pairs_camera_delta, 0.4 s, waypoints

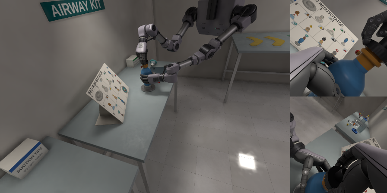R -2 -271 1034, 12 79 60, -29 60 -74, 46, tips 14 13 124, 23 74 125, 5 74 125, -12 43 56, -28 40 50. L 13 -182 1096, -46 -35 82, 87 -37 33, 86, tips 15 5 125, 25 -96 126, 5 -96 125, -15 -95 122, -37 -90 108. Base. Camera 654, -12 -79 -60

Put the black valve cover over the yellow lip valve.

R: position x=+1 y=+0 z=+1 rotation rx=+6.5 ry=+41.3 rz=+30.9 grip=-14 thumb thumb_x=+3 thumb_y=+28 thumb_z=-6 index index_x=-1 index_y=-14 index_z=-3 middle middle_x=+0 middle_y=-13 middle_z=-3 ring ring_x=+0 ring_y=+0 ring_z=+0 little little_x=+0 little_y=+0 little_z=+0 | L: position x=+1 y=+0 z=+0 rotation rx=+0.1 ry=-0.1 rz=-0.1 grip=-14 thumb thumb_x=+2 thumb_y=-46 thumb_z=-1 index index_x=-2 index_y=+23 index_z=+0 middle middle_x=+0 middle_y=+19 middle_z=-2 ring ring_x=+1 ring_y=+9 ring_z=+1 little little_x=+0 little_y=+0 little_z=+0 | base forward=-1 left=+0 turn_left=+0.0
